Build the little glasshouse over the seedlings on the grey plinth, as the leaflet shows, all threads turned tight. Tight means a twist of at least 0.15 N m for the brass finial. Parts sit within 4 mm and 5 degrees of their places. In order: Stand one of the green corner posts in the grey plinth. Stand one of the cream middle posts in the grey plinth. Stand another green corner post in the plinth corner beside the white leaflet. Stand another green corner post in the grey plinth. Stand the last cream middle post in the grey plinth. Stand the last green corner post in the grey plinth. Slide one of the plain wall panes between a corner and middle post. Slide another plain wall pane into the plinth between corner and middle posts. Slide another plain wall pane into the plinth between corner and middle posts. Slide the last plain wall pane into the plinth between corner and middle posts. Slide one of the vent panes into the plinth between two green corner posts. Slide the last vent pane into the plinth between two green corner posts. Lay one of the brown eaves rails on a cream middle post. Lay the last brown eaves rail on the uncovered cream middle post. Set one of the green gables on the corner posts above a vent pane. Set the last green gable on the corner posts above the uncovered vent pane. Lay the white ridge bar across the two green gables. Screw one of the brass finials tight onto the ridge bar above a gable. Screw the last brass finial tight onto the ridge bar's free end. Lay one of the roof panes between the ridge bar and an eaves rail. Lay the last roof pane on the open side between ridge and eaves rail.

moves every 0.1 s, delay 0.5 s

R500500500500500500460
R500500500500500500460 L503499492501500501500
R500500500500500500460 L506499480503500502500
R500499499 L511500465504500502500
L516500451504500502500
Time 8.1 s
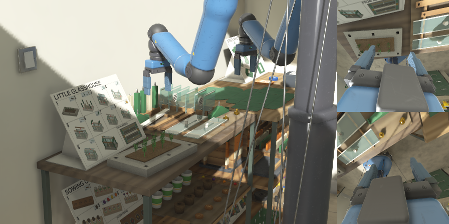C516 R591629839500600500576500565094e616594767 L494632757500600500576500565094e531596690

R501499498500500500460 L519502442503500502500
R501499499500500500468 L520503439502500502500
L520504438500500500500
L520505438498500499500
L521505439496500498500
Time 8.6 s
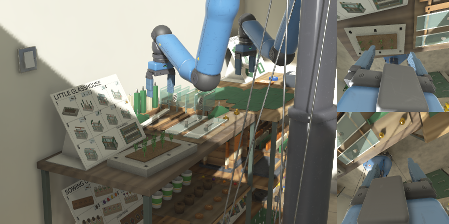C516 R591629839500600500576500565073e616594767 L497632746497600504576499565094e536599681

L521505438494500497500
L521504438495500497500
L520503440497500498500
L517503450498500499500
L512502464
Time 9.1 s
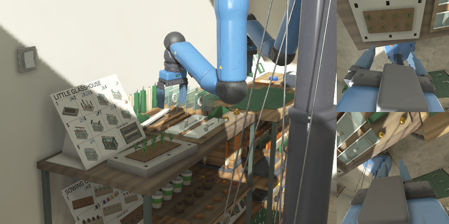C516 R591629839500600500576500565034e616594767 L508634712496600506576499565094e554602651

L506501480
L502501493
hold
hold
hold
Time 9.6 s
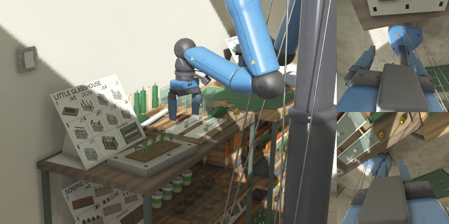C516 R591629838500600500576500565034e616594767 L519635680500600501576499565094e583592634

hold
hold
R501499499
L500500499
R500500500
